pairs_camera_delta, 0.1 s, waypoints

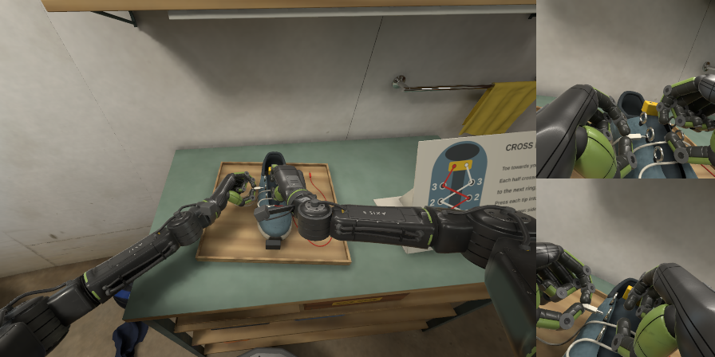R 12 19 641, -30 20 93, -6 -98 19, 4, tips 18 34 106, 18 60 108, 6 44 74, -10 40 66, -22 39 59. L -35 29 652, 85 7 51, 14 92 -36, 0, tips 17 -38 106, 20 -53 109, 6 -45 63, -10 -43 56, -22 -42 51. Base. Camera 573, 0 -71 -71

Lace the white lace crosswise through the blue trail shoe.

R: position x=+1 y=-1 z=+0 grip=+1 thumb thumb_x=+0 thumb_y=+0 thumb_z=+1 index index_x=+1 index_y=+0 index_z=+0 middle middle_x=+0 middle_y=+0 middle_z=+0 ring ring_x=+0 ring_y=+0 ring_z=+0 little little_x=+0 little_y=+0 little_z=+0 | L: position x=+4 y=-1 z=-1 rotation rx=-0.1 ry=+0.0 rz=+0.1 thumb thumb_x=+2 thumb_y=-11 thumb_z=-6 index index_x=+1 index_y=+10 index_z=-6 middle middle_x=+0 middle_y=+1 middle_z=+0 ring ring_x=+0 ring_y=+0 ring_z=+0 little little_x=+1 little_y=+1 little_z=+0 | base forward=+0 left=+0 turn_left=+0.0
